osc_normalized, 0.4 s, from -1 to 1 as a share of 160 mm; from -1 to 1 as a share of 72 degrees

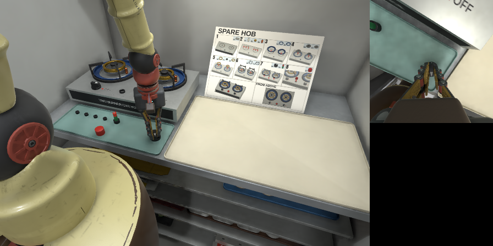R 410 -58 845, 0 0 -100, 42 -91 0, 12. Base. Camera -120 -295 1381, 73 17 -66, 22 -98 -1

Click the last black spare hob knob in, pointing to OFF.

[0.001, 0.002, 0.080, 0.000, 0.000, 0.000, 1.00, 0.000, 0.000, 0.000]
